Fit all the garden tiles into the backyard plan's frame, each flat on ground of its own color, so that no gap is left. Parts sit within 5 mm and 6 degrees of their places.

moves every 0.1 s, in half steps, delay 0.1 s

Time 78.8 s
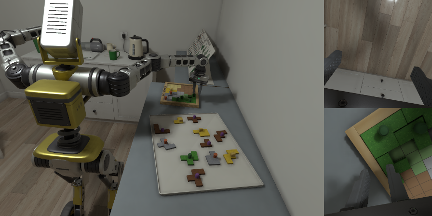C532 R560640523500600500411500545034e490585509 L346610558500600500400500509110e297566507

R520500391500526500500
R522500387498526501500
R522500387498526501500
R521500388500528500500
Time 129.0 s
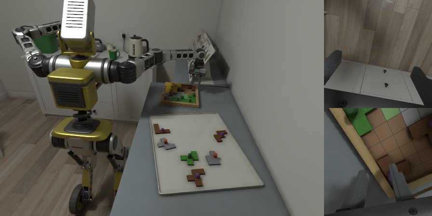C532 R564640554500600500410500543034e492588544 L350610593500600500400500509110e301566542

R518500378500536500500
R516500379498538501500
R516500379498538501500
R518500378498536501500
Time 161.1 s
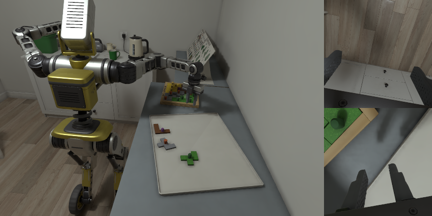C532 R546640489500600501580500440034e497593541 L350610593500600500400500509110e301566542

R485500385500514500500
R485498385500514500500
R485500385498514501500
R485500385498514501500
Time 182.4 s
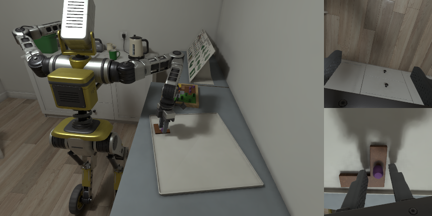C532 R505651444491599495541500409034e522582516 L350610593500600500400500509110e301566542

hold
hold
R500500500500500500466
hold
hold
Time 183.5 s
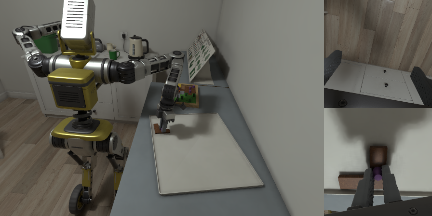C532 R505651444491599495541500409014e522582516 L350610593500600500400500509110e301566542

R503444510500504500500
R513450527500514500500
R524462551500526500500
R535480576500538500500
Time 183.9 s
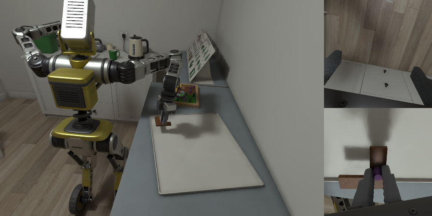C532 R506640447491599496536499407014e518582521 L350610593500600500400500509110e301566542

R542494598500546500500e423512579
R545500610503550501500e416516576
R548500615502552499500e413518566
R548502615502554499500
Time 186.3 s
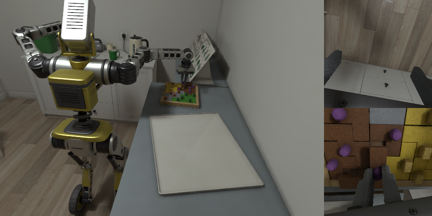C532 R543643569498599510401499487014e473588551 L350610593500600500400500509110e301567542

R500512500
R500506500
hold
hold
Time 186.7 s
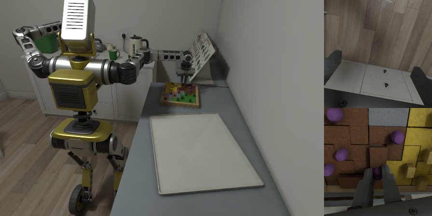C532 R543646569498599510401499487014e473590551 L350610593500600500400500509110e301567542

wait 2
R501502502
R501506502
R502508499
R500510500
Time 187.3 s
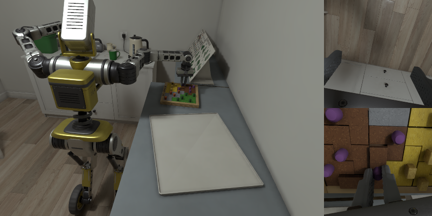C532 R543647569498599510401499487014e473590551 L350610593500600500400500509110e301567542

R500512500
R500508500
hold
hold
R500502500500500500510
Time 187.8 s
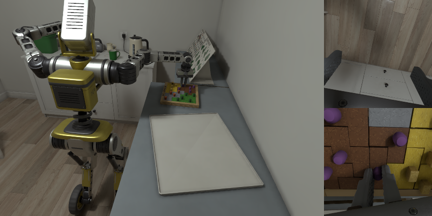C532 R543649569498599510401499487014e473591551 L350610593500600500400500509110e301567542

R500502500500500500508
hold
hold
R500490500
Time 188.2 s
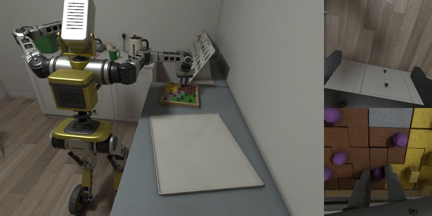C532 R543649569498599510401499487022e473591551 L350610593500600500400500509110e301567542

R500474500
R499448498
R497424495
R491406484
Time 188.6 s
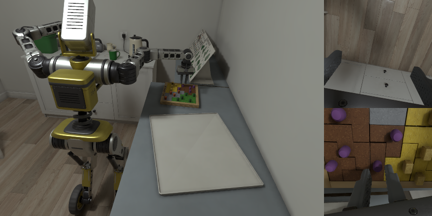C532 R543641568498599510401499487022e473588551 L350610593500600500400500509110e301567542

R482398467497500499500
R469404444496500500540
R457418421495500498540
R449442407495500498540e448452497
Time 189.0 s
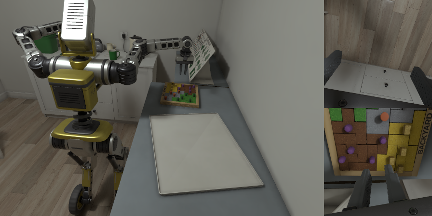C532 R538620559499600509401500487022e469577550 L350610593500600500400500509110e301567542

R446470402493500499540e449456494
R447490399491500500540
R444500398491500500527
R448502405
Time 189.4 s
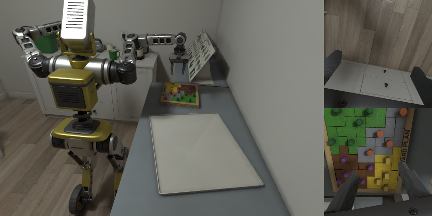C532 R526614537500600504401500488062e457569549 L350610593500600500400500509110e301567542

R454502413494498501500
R465502432
R476502456496500500500
R486502475
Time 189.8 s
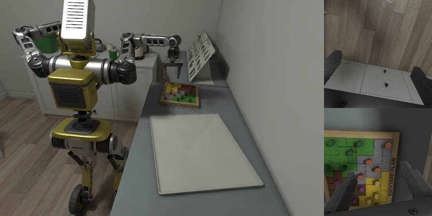C532 R517614521500600502401500487070e452568549 L350610593500600500400500509110e301567542

hold
hold
hold
hold
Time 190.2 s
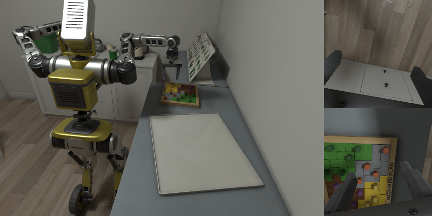C532 R516614519500600501401500487070e451568549 L350610593500600500400500510110e301567542

hold
hold
hold
hold
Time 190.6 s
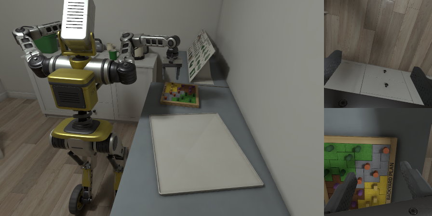C532 R516614519500600500401500487070e451568549 L350610593500600500400500509110e301567542

hold
hold
hold
hold
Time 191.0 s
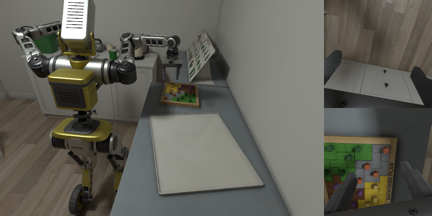C532 R516614519500600500401500487070e451568549 L350610593500600500400500509110e301567542

done
